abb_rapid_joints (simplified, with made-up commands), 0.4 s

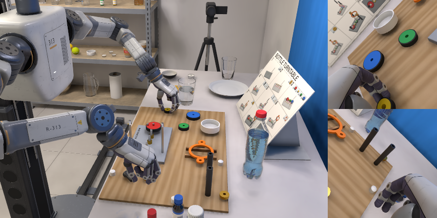R joints 55 80 -70 127 49 -55 49, 470 -310 102, 0 0 -100, 99 14 0, 22, tips 15 29 124, 24 66 125, 6 66 125, -10 40 66, -21 39 60. L joints 49 69 -77 123 33 -53 57, 469 254 25, 0 0 -100, -98 21 0, 25, tips 15 -26 124, 24 -65 126, 6 -67 125, -10 -40 64, -21 -39 57. Torso joints 647. Camera 632 -1004 689, -13 88 -46, 99 14 0
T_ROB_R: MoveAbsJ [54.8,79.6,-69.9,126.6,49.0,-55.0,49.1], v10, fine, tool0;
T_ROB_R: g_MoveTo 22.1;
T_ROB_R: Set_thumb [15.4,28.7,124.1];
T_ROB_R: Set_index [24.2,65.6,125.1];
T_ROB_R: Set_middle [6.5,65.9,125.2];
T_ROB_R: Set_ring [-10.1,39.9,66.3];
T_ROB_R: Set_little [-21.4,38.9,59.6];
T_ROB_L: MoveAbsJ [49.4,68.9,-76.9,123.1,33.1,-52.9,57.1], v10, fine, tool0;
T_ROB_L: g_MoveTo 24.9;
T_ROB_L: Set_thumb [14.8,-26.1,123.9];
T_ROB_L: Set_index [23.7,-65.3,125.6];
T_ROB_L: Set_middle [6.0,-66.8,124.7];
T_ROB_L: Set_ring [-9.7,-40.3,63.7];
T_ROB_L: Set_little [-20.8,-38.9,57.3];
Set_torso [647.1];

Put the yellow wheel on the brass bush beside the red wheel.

T_ROB_R: MoveAbsJ [54.8,79.6,-69.9,126.4,49.1,-54.9,49.0], v10, fine, tool0;
T_ROB_R: g_MoveTo 22.3;
T_ROB_R: Set_thumb [15.6,29.1,124.2];
T_ROB_R: Set_index [24.1,65.7,125.1];
T_ROB_R: Set_middle [6.4,66.0,125.1];
T_ROB_R: Set_ring [-10.4,40.3,65.7];
T_ROB_R: Set_little [-20.8,38.7,59.5];
T_ROB_L: MoveAbsJ [53.6,66.2,-74.1,128.7,37.0,-62.7,58.2], v150, fine, tool0;
T_ROB_L: g_MoveTo 10.4;
T_ROB_L: Set_thumb [16.0,-39.6,120.7];
T_ROB_L: Set_index [22.7,-57.8,123.7];
T_ROB_L: Set_middle [5.6,-61.1,123.1];
T_ROB_L: Set_ring [-9.6,-40.2,59.0];
T_ROB_L: Set_little [-19.9,-38.9,54.5];
